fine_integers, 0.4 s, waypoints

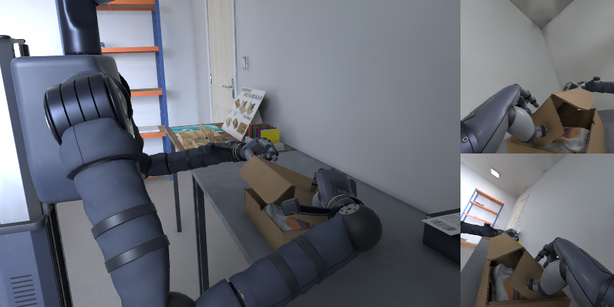R 491 -154 140, 8 79 -61, 38 54 75, 23, tips 15 20 124, 15 72 126, 6 43 73, -10 41 64, -21 39 58. L 494 116 140, 14 -88 -45, -42 36 -83, 24, tips 14 -20 124, 15 -74 126, 7 -43 72, -10 -41 64, -21 -40 58. Base. Camera 136 -804 433, 25 94 -25, 96 -27 -4
49109,-15435,13973,-5818,-26711,-13388,2253,1491,2029,12410,1547,7214,12559,605,4350,7254,-963,4061,6430,-2090,3934,5797,49364,11566,14031,6756,-24982,15840,2421,1441,-1962,12433,1476,-7432,12589,669,-4335,7221,-983,-4071,6439,-2090,-3953,5799,0,0,0

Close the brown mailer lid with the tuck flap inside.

49140,-15546,13967,-5577,-27001,-12970,2154,1462,2076,12411,1544,7253,12557,599,4349,7263,-966,4065,6389,-2104,3937,5770,49389,11819,14020,6773,-24979,15854,2413,1434,-1919,12432,1471,-7444,12586,668,-4332,7447,-986,-4070,6455,-2073,-3955,5849,0,-1,4
